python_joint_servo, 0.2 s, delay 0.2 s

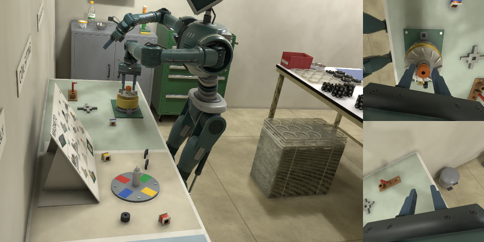R joints 109 80 -108 123 -119 70 63, 479 -372 1085, 59 -15 -79, -24 -97 0, 33. L joints 90 16 -98 103 -92 82 166, 390 0 982, 0 0 -100, 98 -19 0, 40. Torso joints 460. Base. Camera 665 1734 1649, -29 -86 -42, -96 25 14
right.servo_j([1.907, 1.388, -1.880, 2.145, -2.081, 1.220, 1.098])
right.gripper.move(0.033)
left.servo_j([1.577, 0.277, -1.719, 1.792, -1.599, 1.429, 2.892])
left.gripper.move(0.040)
torso.move(0.460)
base.move(0.000, 0.000, 0.000)

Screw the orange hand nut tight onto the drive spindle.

left.gripper.move(0.000)
